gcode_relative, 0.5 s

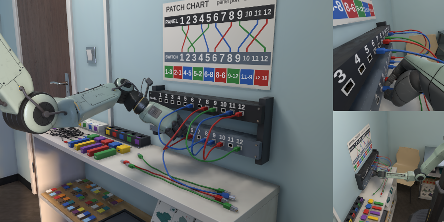R 292 657 122, 25 64 -72, 92 -40 -4, 0, tips 14 44 147, 22 69 151, 8 54 75, -14 52 68. Base. Camera 698 -254 411, -45 87 -20, 89 45 0

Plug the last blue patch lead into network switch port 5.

G91 G1 X-8.8 Y-18.3 Z15.8 A0.0 B0.1 C0.2 S3.1
M100 (thumb) -3.0 -14.4 3.0
M100 (index) -2.4 15.5 3.9
